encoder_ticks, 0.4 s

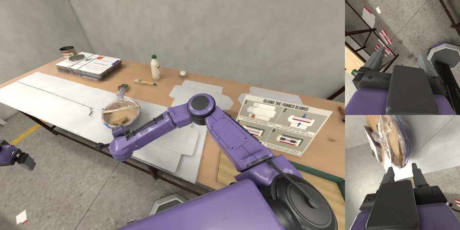R joints 92 -3 68 92 5 85 -10, 530 148 1007, 82 18 -55, -53 -12 -84, 50. L joints 137 92 53 116 -55 -136 69, 406 495 1109, 2 34 -94, -5 -94 -34, 94. Torso joints 833. Base. Head -17 50. Camera 124 -22 1544, 62 -19 -77, -29 -96 0
3093,2009,2822,3097,2110,3020,1936,50,3610,3099,2653,3372,1424,499,2828,94,833,0,0,2048,1856,2616

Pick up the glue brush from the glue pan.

3023,1973,2824,2923,2126,2894,1920,50,3610,3098,2653,3371,1423,500,2828,94,833,0,0,2048,1856,2616
